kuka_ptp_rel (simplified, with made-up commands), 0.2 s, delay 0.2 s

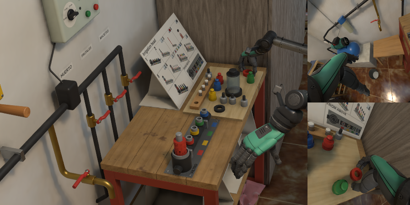R joints -14 33 44 88 25 -59 21, 309 -686 791, 2 -1 -100, 58 -82 2, 54, tips 15 12 124, 24 81 125, 6 81 125, -10 40 66, -21 39 60. L joints 54 86 -36 132 67 -81 55, 428 305 1075, -1 0 -100, -99 -17 0, 96, tips 15 12 123, 21 -106 124, 4 -106 125, -13 -107 122, -28 -104 102. Torso joints 284. Base. Camera 594 1346 1970, 7 -84 -54, -99 -1 -11

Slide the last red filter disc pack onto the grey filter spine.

R: PTP_REL {A1 0.06, A2 -0.02, A3 -0.08, A4 -0.10, A5 -0.05, A6 0.08, A7 0.01}
R: GRIP(32.0)
R: SET_thumb({thumb_x 0.0, thumb_y 9.4, thumb_z 0.0})
R: SET_index({index_x 0.8, index_y -9.5, index_z 0.0})
R: SET_middle({middle_x 0.0, middle_y -9.5, middle_z 0.0})
